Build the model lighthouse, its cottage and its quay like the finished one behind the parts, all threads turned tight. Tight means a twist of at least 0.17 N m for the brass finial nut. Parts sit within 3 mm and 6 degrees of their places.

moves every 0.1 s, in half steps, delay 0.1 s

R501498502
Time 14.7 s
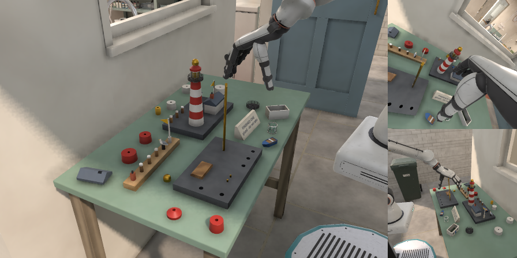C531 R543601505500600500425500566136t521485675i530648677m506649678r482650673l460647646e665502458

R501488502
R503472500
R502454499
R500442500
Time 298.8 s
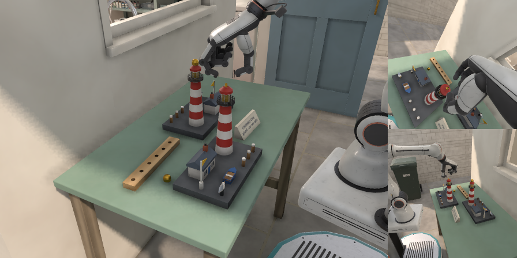C531 R524590483500600497400499498030t523531656i523603659m509562606r486557594l470555585e647529440

Rt501463515i500534511
Rt499468504i501524501
Rt497482499
hold
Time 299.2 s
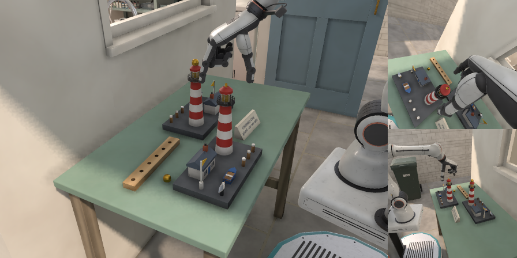C531 R524590483500600497400499498090t524492677i521644677m509562606r486557594l470555585e647529440

Rt498498500
R502500499t499505501i500492502
R494510484500496500500t500511501i500486502
R487522467500492500500t500515501i500483501
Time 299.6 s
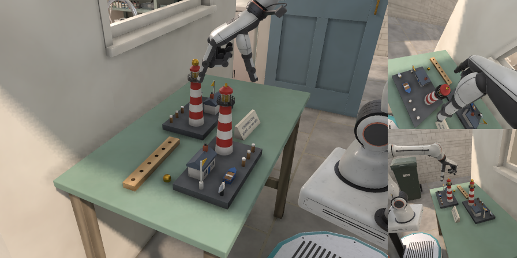C531 R524590483500600497400499498098t521485675i521646677m509562606r486557594l470555585e647529440

R478536448500484500500i500488500
R470542436500474500500i500489500
R466548431498468501500i500488500
R462550432500466503500t500501498i500488500
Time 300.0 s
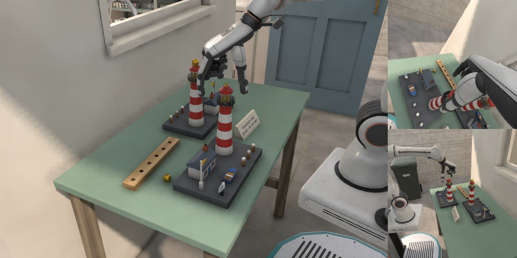C531 R519597473501600497401500486071t521502679i521627678m509562606r486557594l470555585e645528443

R456552435500464503500t500507500i500489500
R451552439498464501500t500512500i500488500
R447552448498464501500t500512500i500488500
R440554457500464503500t500511500i500488500
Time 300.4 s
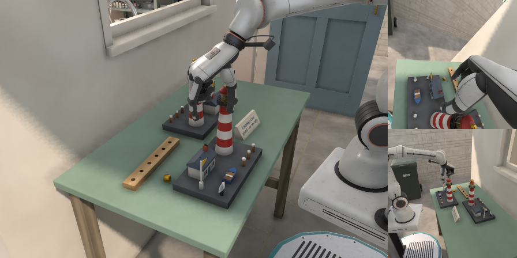C531 R509608459501600498408501461058t521508677i521611678m509562606r486557594l470555585e634527448

R433552469498464504500t500511500i500495500
R426550480497466503500t500511500i500495500
R427550492497466503500t500511500
R428556500498466504500t500511500i500497500
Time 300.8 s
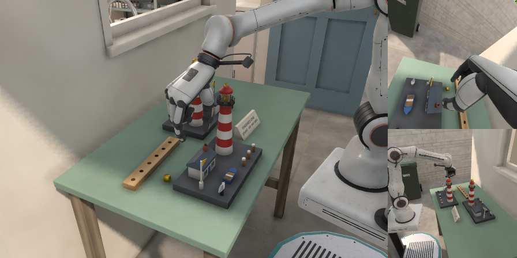C531 R495620451502600499422501438039t521522677i521601678m509562606r486557594l470555585e613528454

R435564504498466504500t500501500i500497500
R443574505500466503500t500504499i500493499m500500497r500501498l500501498
R457580503500472503500t500503500i500499500m499500500r500501500l501500500
R473580503498482504500t500503500i500499500l501500500
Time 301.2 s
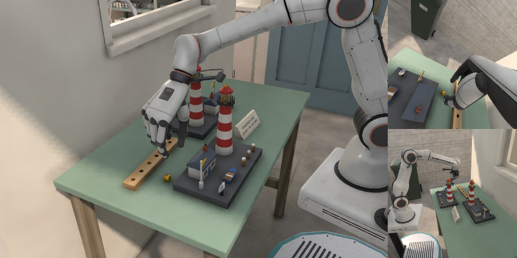C531 R480634451502600500441501419029t521529677i522597678m509562605r486557593l470555584e590536459

R489564502498492504500t500506499i500497499m500500499r500500499l500500499
R497546503t500502500i500502500m500500501r500499500l500500501
R501524502m500500501l500500501
R503508500r500500501
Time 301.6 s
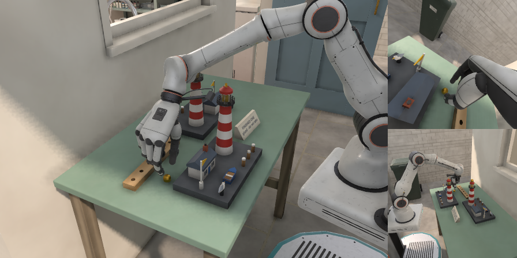C531 R476649451501600499448500414022t522535676i522595677m509562604r486557593l470556583e580542461

R501498502i499501500
hold
hold
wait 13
R503510500500498500500
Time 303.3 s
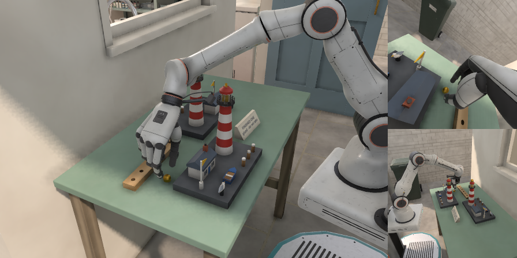C531 R476650451500600499448499415024t521534677i522598678m509562606r486557594l470556585e580542461

R503522500
R502530499
R502528499501500502500
R503522500
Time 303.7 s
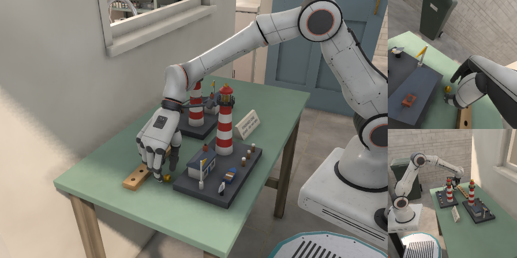C531 R476655451500600499449500414024t521534677i522598678m509562606r486557594l470556585e578544462

R503510500
hold
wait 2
Rt500506500i500495500
Rt500511500i500489500
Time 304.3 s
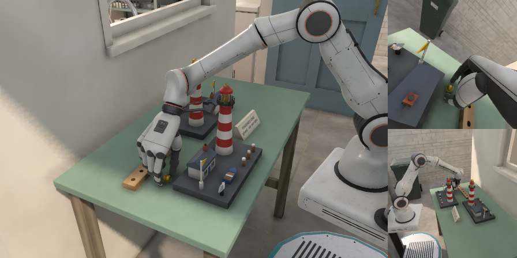C531 R476658451500600500449500414024t521534677i522598678m509562606r486557594l470556585e577545462

Rt500512500i501488500
Rt500503500i500496500
Rt500503499i500496499m500500498r500500499l500500499
Rt501506498i501493498m500499495r500500496l500500496
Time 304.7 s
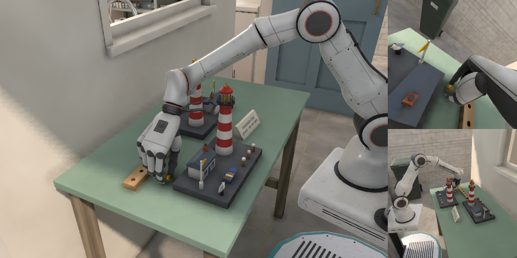C531 R476658451500600500449500414010t522544677i522588678m509562606r486557594l470556585e577544462

Rt501509497i501491497l501500496
Rm500500495r500500496l501501496
Rt500509498i501492498m500500495r500500496l501501496
Rr500500496
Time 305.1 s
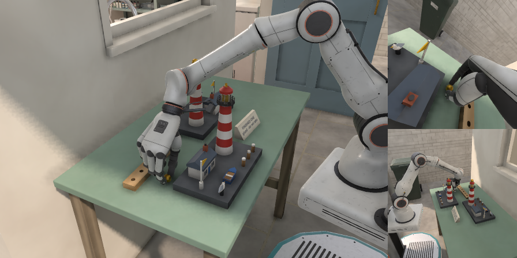C531 R476658451500600500449500414008t522545676i522586677m509562601r486557590l470556581e577545462

Rm500500496r500501496l501501497
Rt501509498m500500496r499501496l500501497
hold
R501486502m500500496r499501496l500501497
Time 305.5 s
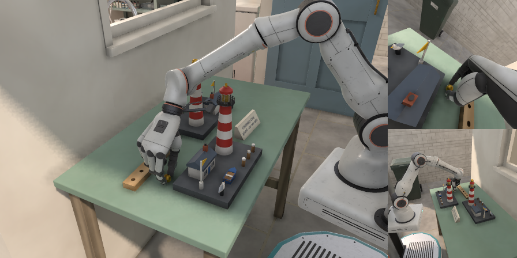C531 R476658451500600500449500414008t521545676i522586678m509562595r486558584l470558576e577544462

R501462502
R507434505500506500500t502509498m500501496r500502498l500501498
R515410508500514500500
R525400516500522500500m500502498r500502499l500501499
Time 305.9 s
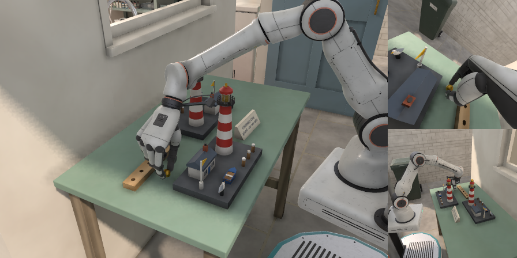C531 R476651452500600500447500415008t521545676i522586678m509562591r486559581l469559573e580542461

R535396522500532500500
R544398528500536500500
R549400531500538500500
R553406533500538497500
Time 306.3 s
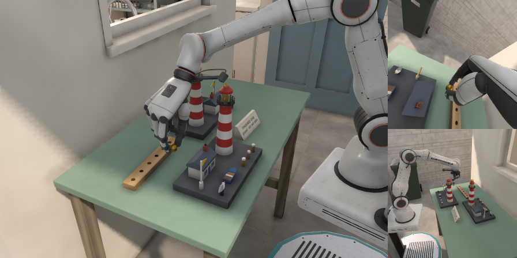C531 R483629456499600500430499429009t522546676i522586678m509564589r486560580l469560572e598533458

R556406536500538497500
R557408538502536499500
R560412538502536499500
R561414539500536497500
